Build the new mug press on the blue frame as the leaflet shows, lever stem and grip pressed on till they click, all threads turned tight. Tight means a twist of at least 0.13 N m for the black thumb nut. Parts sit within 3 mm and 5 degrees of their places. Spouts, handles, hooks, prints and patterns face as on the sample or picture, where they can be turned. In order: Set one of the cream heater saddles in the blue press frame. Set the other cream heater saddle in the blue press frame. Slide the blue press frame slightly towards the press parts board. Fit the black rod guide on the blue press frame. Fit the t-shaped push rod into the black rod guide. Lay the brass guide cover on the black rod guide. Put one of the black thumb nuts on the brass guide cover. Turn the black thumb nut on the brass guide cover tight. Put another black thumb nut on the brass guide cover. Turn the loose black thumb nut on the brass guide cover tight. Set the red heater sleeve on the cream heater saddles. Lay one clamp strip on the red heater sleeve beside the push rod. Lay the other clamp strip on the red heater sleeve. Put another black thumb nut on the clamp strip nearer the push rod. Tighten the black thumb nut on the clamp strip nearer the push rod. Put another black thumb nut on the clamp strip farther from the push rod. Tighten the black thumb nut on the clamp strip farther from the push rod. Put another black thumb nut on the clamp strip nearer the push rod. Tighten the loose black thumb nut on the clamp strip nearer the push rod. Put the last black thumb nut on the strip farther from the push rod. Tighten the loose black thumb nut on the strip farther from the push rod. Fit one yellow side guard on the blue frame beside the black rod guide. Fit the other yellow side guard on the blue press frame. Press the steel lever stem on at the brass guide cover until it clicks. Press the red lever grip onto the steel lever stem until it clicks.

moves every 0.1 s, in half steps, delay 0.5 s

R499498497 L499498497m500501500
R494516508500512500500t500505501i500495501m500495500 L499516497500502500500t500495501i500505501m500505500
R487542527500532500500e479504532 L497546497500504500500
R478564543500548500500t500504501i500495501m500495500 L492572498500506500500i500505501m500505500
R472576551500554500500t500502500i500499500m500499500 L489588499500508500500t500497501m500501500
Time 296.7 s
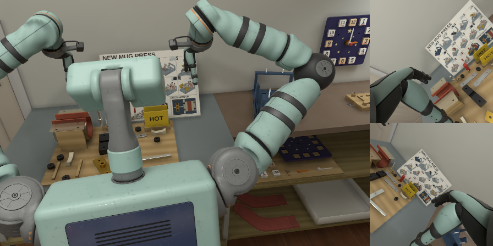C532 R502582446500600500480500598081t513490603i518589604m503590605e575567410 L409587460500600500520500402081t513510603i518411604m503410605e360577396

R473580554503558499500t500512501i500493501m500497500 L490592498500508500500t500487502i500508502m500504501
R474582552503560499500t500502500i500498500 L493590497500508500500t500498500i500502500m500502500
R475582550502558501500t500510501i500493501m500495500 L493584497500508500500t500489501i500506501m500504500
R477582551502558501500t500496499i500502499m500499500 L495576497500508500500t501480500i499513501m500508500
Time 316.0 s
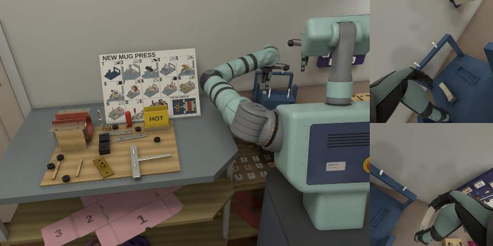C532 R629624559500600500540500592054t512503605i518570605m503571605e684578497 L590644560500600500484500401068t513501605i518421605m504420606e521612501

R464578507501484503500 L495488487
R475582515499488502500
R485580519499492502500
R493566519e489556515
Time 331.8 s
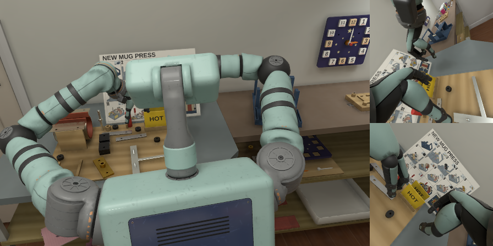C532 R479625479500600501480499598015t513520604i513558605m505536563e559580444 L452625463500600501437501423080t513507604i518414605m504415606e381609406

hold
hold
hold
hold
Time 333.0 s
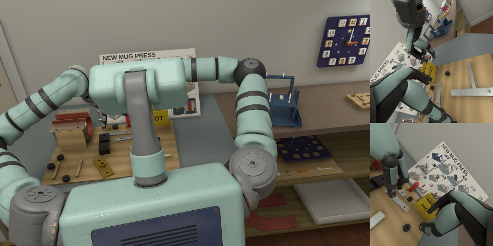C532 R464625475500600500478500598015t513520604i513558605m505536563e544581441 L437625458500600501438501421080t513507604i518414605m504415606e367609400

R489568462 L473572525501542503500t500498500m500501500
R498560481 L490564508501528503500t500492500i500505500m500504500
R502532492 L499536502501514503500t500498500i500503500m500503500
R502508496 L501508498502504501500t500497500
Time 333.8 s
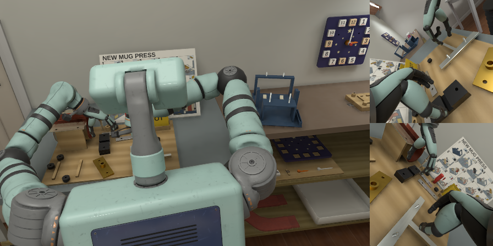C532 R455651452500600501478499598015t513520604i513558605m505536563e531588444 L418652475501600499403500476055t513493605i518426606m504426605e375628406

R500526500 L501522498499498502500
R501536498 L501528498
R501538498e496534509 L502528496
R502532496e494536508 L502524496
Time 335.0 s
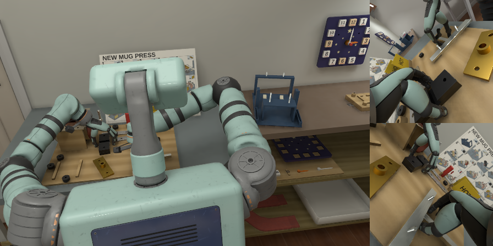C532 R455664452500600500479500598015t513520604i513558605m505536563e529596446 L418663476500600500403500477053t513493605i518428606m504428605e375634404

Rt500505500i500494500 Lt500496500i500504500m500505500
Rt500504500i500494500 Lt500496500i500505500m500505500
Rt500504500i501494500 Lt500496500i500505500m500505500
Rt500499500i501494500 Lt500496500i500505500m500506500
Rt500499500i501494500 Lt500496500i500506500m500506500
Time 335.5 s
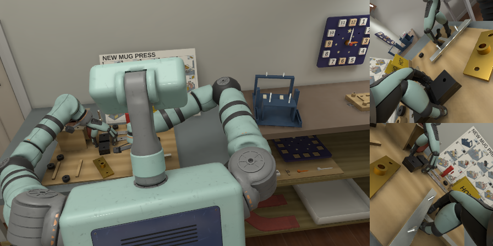C532 R455664452500600500479500598012t513522605i513557606m505536563e529597446 L418663475500600500403500477050t513492605i518430606m504430606e375634404

Rt500506498i500494498 Lt500501500i500506500m500501500
Rt501516495i502486493m500500498 Lt500496499i500503499m500502499
Rt502524490i504479488m500500497 Lt501486497i500507498m500504498
Rt503525490i505478488 Lt502475494i500512496m500507497
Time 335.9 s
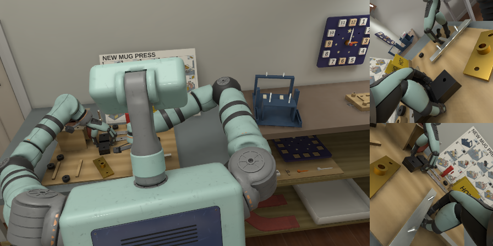C532 R455664452500600500479500598004t513527605i513550606m505536563e529596446 L418663475500600500403500477039t513487605i518435606m504436606e375634404

Ri504479489m500500497 Lt502474493i499515496m500508497
Rm500500497 Li499516496m500510498
hold
Rm500500497
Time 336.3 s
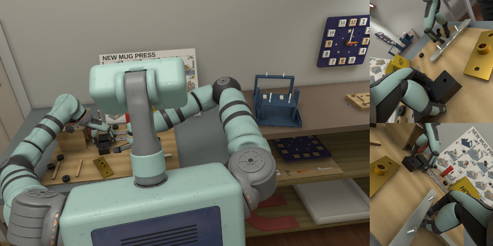C532 R455664452500600500479500598002t513527604i513547606m505537562e529597446 L418663475500600500403500477037t513488605i518439606m504439606e375634404

Lm500510497
R503492499
R503474499m500500498
R504450500500504500500
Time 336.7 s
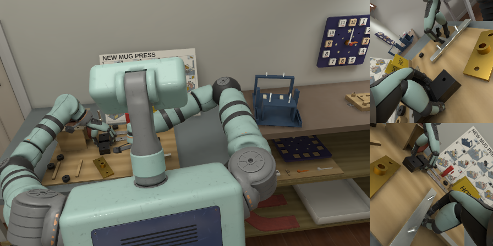C532 R455664452500600500479500598001t513528604i514546605m505537558e529597446 L418663475500600500403500477034t513485604i517439605m503439605e375634404

R512426508500516500500
R521412516500530500500m500501498 L502492496
R530420525500544500500 L503472497
R537434535500552500500 L506448496500498500500t500475494
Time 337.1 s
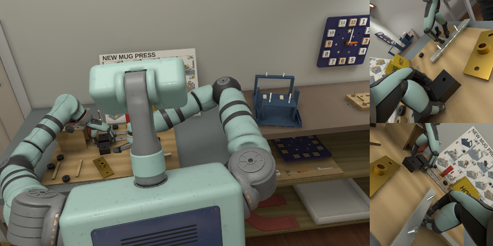C532 R455663452500600500479500598001t513528604i514546605m505537556e529596446 L418663476500600500403500477034t514485604i517439605m503439606e375634404

R542446539500556500500 L514424489500488500500
R545456541500556500500 L525408479502476501500
R549460542503556499500 L538410465500464500500
R552460544503556499500e504490495 L550420455500454500500
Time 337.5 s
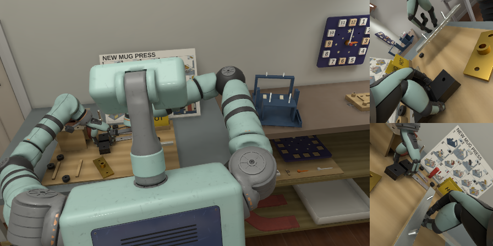C532 R458648455500600500495500600001t512528604i514546605m505537554e531587444 L418662475500600500403500477034t514485604i517439605m503439606e375634404

R556458550501554498500e504490495 L558428450500452500500
R559456554500550500500 L562432447501456498500
R556452550502538501500 L556436451501468498500
R547456541501524498500 L547444460499480497500
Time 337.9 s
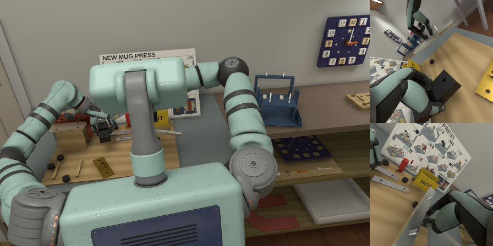C532 R467638464500600499537501593001t512528604i514546605m505538553e532579441 L421646472499600500407499464034t512486604i517440605m503439606e372627404

R528470521 L526464477
L508488493498498499500
R500494500 L501496498
hold
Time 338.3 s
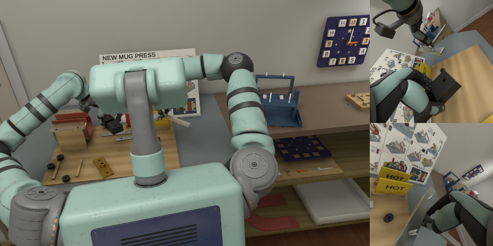C532 R479629475499600499570501572001t512528604i514546605m505538553e535575439 L433631461499600501424500435034t512486605i517440605m503439606e367616400

R502494496502500501500t505524490
hold
L502496496
L502496496
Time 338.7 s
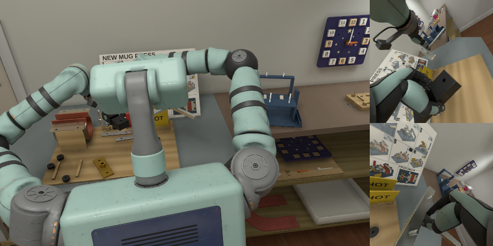C532 R484625479500600499575501567001t512528604i514546605m505538553e537572437 L438625458500600500428500431034t512486605i517440605m503439606e368609401

R501496498 L502496496
hold
hold
hold
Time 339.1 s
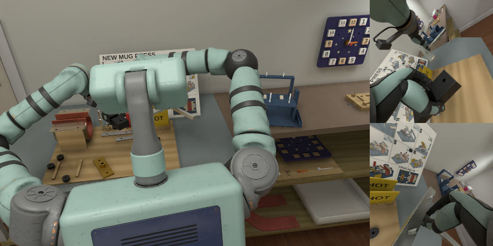C532 R484625479500600500575500567001t513528604i514547605m505538553e537572437 L438625458500600500428500431034t512486605i517440605m503439606e368609401

B500498500
B501491501
Rt504524489i503480490 B503480502
L509496500 B504470503
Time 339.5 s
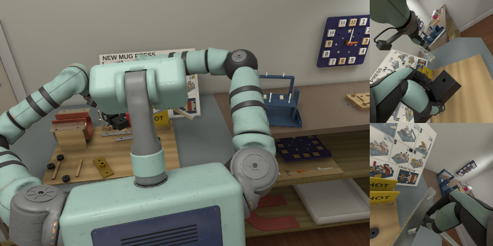C532 R484625479500600500575500567001t513528604i514547605m505538553e537573437 L438625457500600500428500431034t512486605i517440605m503439606e368609401

B505460504
B507452504
B508446505
B508441506
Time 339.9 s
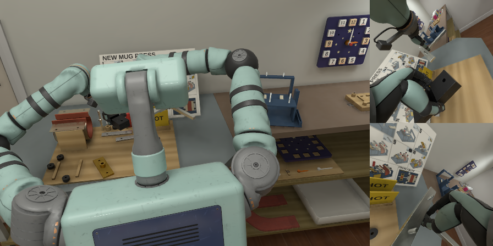C532 R485625480501600500574500567001t513528604i514547605m505538553e538573438 L439625458500600500428500431034t512486605i517440605m503439606e369609401

B508437506
B509436506
B509436506
B509437506
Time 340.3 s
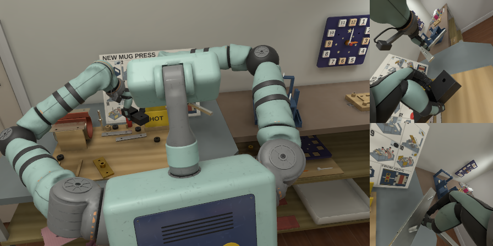C532 R503625487500600500574500568001t514529604i514548605m505538553e553573445 L457625464500600500429500430034t512486605i517440605m503439606e385609406

B508440505
B507445505
B507451505
B506459504
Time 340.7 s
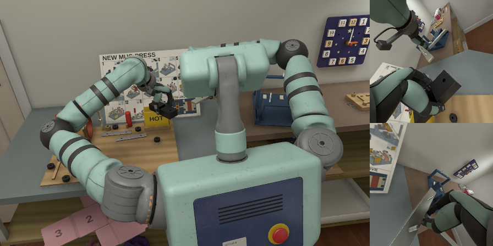C532 R526625497500600500572500569001t514530604i514548605m505538553e577573455 L481625473500600500430500428034t512486605i517440605m503439606e409609413

B504467503
B503477502
Lt503475493 B502488501
B502494500
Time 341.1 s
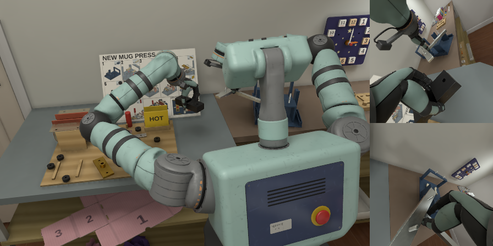C532 R548625507500600500571501570001t514530604i514548605m505538553e600573466 L503625483499600500431499427034t512486605i517440605m503439606e433609421

B505490501
B512479502
B519468503
B523459503
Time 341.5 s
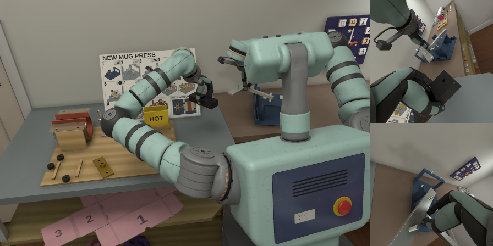C532 R559625512500600500570501571001t514530604i514548605m505538553e613573473 L515625487499600500432499427034t512486605i517440605m503439606e446609426

B527452503
B529448504
B529448504
B528451503
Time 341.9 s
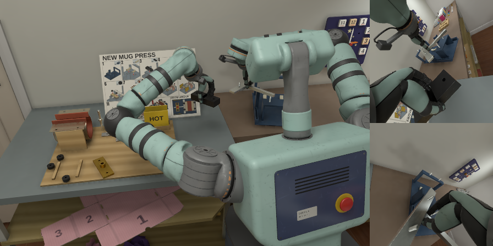C532 R562624516501600500570499571001t514530604i514548605m505538553e617573477 L517624491500600500432501426034t513485604i517439605m503439606e451609430

B525457503
Lt500475494 B520464503
B514474502
B508486501
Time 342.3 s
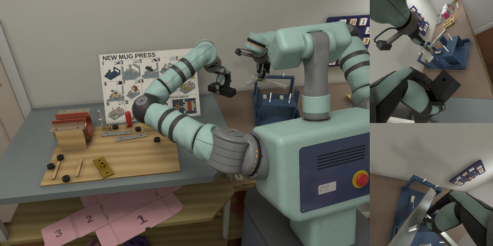C532 R580625535500600500569500572001t514530604i514548605m505538553e633573494 L535625510500600500433499426034t513485604i517439605m503439606e467609446

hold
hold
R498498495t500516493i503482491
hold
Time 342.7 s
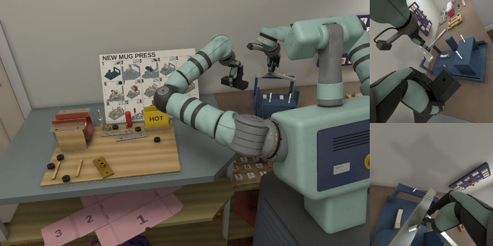C532 R593626550500600499569501573001t514530604i514548605m505538553e647573511 L549625524499600499434499425034t513485605i517439605m503439606e482609460

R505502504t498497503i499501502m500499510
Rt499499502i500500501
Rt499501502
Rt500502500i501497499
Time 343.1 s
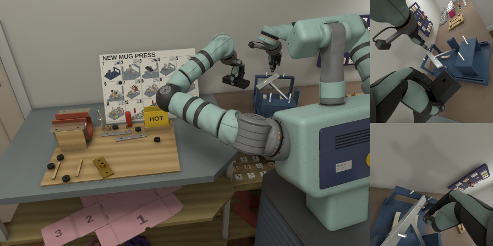C532 R593624550500600500569500573000t515536602i515543604m505538553e650572513 L549625525500600500434500425034t512486605i517440605m503439606e484609463

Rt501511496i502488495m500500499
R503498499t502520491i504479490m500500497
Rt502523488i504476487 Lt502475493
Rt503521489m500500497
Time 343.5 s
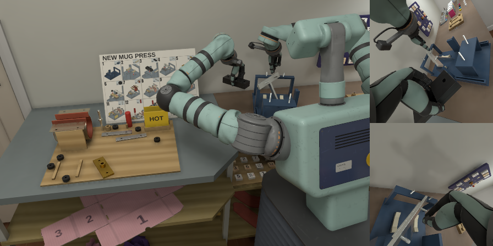C532 R594625551500600500569500573000t513533604i514544606m505536561e650573514 L550625526500600500434499425034t512486605i517440605m503439606e484609463

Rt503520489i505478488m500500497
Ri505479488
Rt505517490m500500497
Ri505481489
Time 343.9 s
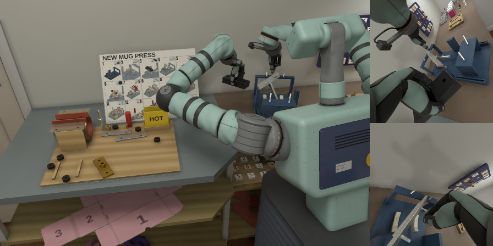C532 R594625551500600500569500573000t513536604i514542605m505537561e650573514 L550625525500600500434500425034t512486605i517440605m503439606e484609463

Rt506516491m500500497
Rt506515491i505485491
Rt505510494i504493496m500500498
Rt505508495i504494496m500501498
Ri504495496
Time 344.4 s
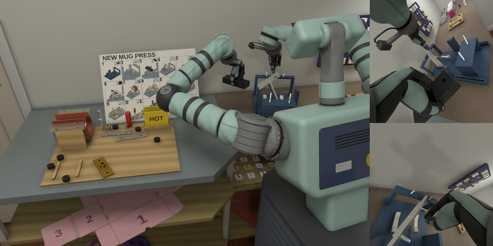C532 R594625551500600500569500573000t508538602i514540604m505537557e650573514 L550625525500600500434500425034t512485604i517440605m503439606e484609463

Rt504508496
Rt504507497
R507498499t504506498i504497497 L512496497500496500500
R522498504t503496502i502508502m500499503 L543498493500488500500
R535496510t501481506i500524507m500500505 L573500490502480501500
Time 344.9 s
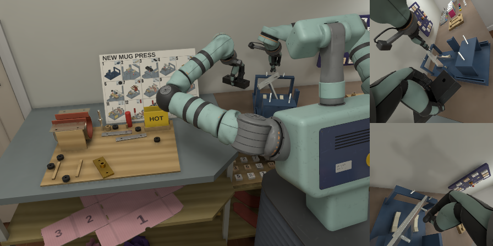C532 R594625551500600500569500573000t508543598i517530599m505538553e650573514 L550625525500600500434500425034t512485604i517440605m503439606e484609463

R543496511t501473507i499532508m500499508 L592496487502474501500
R538498509t501474506i500528507m500499507 L602494485500472500500
R521498503t502485502i499515502m500500505 L604496484500472500500
Rt502495500i499504500m500500502 L602498485502472501500
R501496498t502500500i498500500 L600502484503468499500
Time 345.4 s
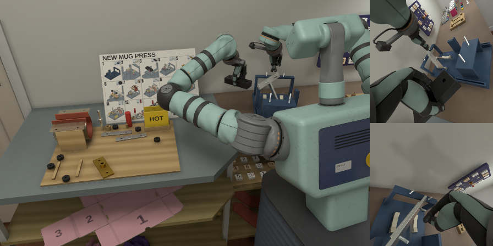C532 R595625551500600500569500573000t508543598i517531597m505538553e652573514 L554625525500600500437500422034t512485604i517440605m503439606e486608465

Ri498499500 L591510485501464498500t503475493e587466540
Rt501501500i498498500 L564524490501466498500
Rt501501500 L534532494503474499500
Rt501501500 L511518494501486498500
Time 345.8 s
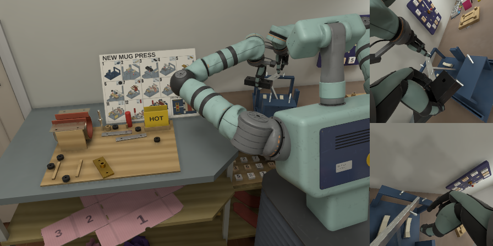C532 R603625553500600500569500573018t509518605i517561606m505536562e658573514 L575625522499600500455499411034t512485604i517440605m503439606e498600474

Rt501501500 L502502496
Ri499499500
Rt500501500
Rt500502500i499499500
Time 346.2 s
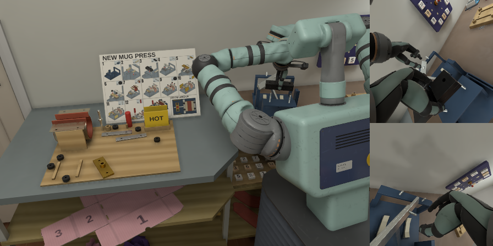C532 R603625553500600500569500573019t511518605i514561605m505537562e658572514 L594629519498600500478500402034t513485604i517440605m503439606e516591482

L499496497
Ri500499500
hold
hold
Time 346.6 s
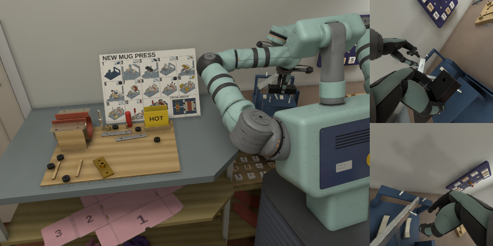C532 R603625553500600500569500573017t512519605i513560605m505537562e658573514 L596632519499600500485500401034t513485604i517440605m503439606e519591483

L499500497497502501500
L497502497496504500500
L499502497497504501500
L499502497
L499504497
L499504497
L501504498
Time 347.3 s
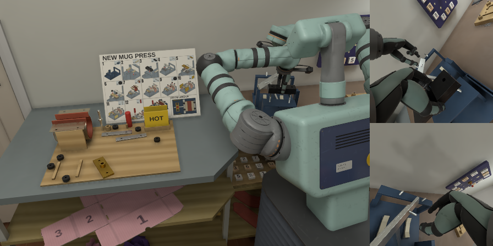C532 R603625553500600500569500573015t512520605i513559605m505537562e658572514 L595632519499600499484499401034t513485604i517440605m503439606e518591483

L501502498
L499500497
Lt501475494
hold
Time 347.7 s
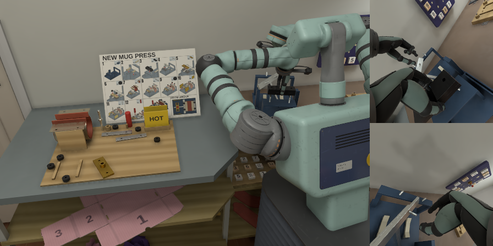C532 R603625553500600500569500573015t512520605i513559605m505537562e658572514 L595633519498600498482498402034t513485604i517440605m503439606e518592484

hold
L499508497
L499522497
L499530497
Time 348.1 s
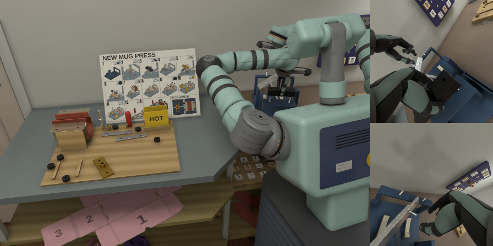C532 R603625553500600500569500573015t512520605i513559605m505537562e658572514 L595634519498600498482498402034t513485604i517440605m503439606e518593484

L499530497
L499526497
R499496497 L499518497
L499508497
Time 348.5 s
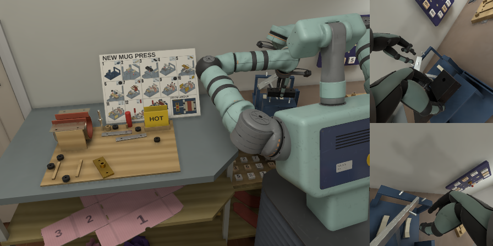C532 R603625553500600500569500573015t512520605i513559605m505537562e658572514 L595636519498600498482498402034t513486605i517440605m503439606e518593484

Lt500475493m501510496
hold
hold
L499498497t500487498i500508499m500505499
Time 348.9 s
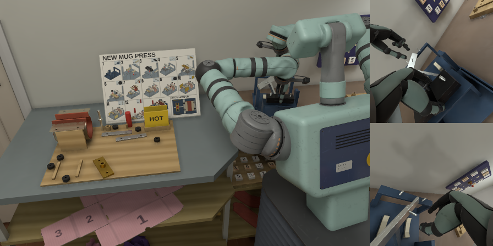C532 R603625553500600500569500573015t512520605i513559605m505537562e658573514 L595643519498600498482498402034t513486605i517440605m503439606e518598485

Lt501500500i499500500m499500500
Lt501501500i500499500m499499500
Lt500501500i500498500m500499500
Lt500501500i500498500m500498500
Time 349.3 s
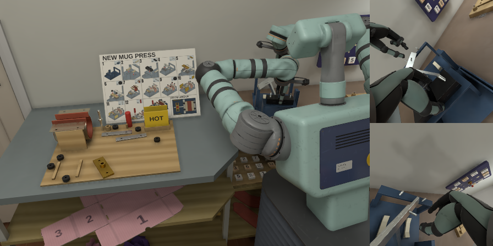C532 R603625554500600500569500573015t512520605i513559605m505537562e658572514 L595644519498600498482498402034t513486605i517440605m504439605e517599485

Lt500502500i500497500m500497500
Lt500506500i500493500m500492500
Lt500504500
Lt500502500m500495500
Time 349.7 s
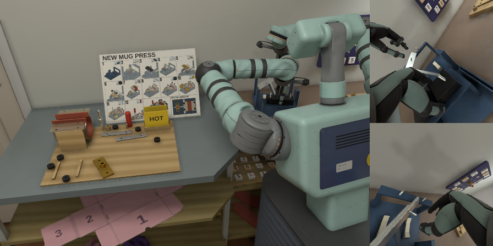C532 R603625553500600500569500573015t512520605i513559605m505537562e658572514 L595644519498600498482498402038t513488605i517438606m503438605e517599485

hold
Lt500499500
hold
hold
L501476498
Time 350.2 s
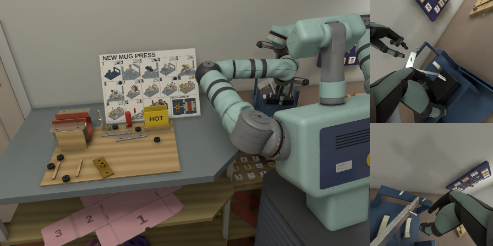C532 R603625553500600500569500573015t512520605i513559605m505537562e658572514 L595644519498600498482498402049t513492605i517431606m503431606e517599485

L497454497
L476442495
R500496496504500502500 L452440493
R498496490515500516500 L431454492503500499500
R497498483528500530500 L416468492
R498502481532500535500 L411476492e424514454
R498506481533500537500 L412478490500500500500e428520451
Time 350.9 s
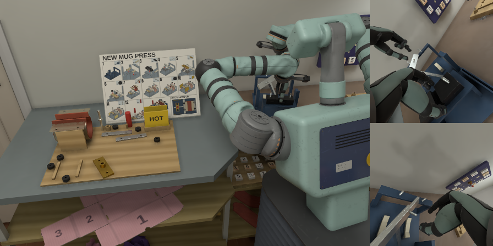C532 R603625554500600500569500573015t512520605i513559605m505537562e658572514 L595639519498600498482498402049t513491605i517430606m503430605e517596484

R498512481533500537500 L418480491
R498518481533502537500 L433482493
R496524480533502537500e522520504 L462486496500500500500
R496530480532500535500e506506501
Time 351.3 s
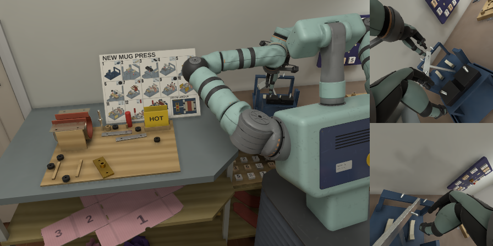C532 R602625552488599511569500573015t512520605i513559605m505537562e664574514 L580630518499600500482500402049t513491605i517430606m503430605e504592477

R497538483526500530500e487478494
R499542488519500522500e459446483 L501498498
R501526494e463454485
Re485482493
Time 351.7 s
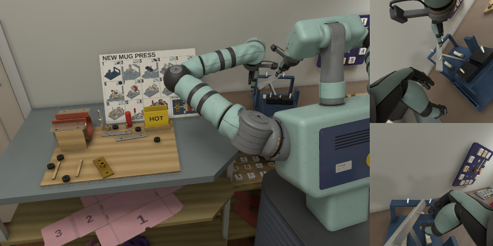C532 R600628549462585536569500572015t512520605i513559605m505537562e674581515 L563626517500600500482500402049t513491605i517430606m503430605e490594466

hold
hold
hold
hold
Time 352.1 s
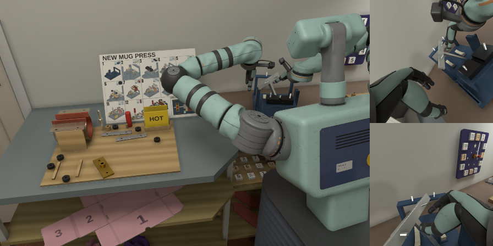C532 R599636547445565552568500573015t512520605i513559605m505537562e671575513 L561625517500600500482500402049t513491605i517430606m503430605e489594465

R494504504502500501500
R489512510e475504506
R486514511e473500505
R484512510e477504507
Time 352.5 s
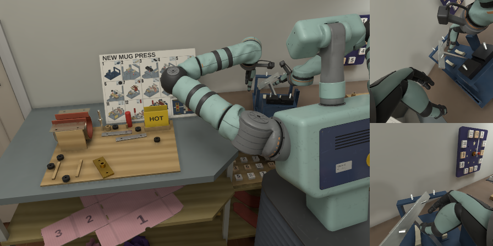C532 R599637547445565552569500573015t512520605i513559605m505537562e669573512 L561625517500600500482500402049t513491605i517430606m503430605e489594465

R489508510e483510508
R492504507
R494502504
R495502502
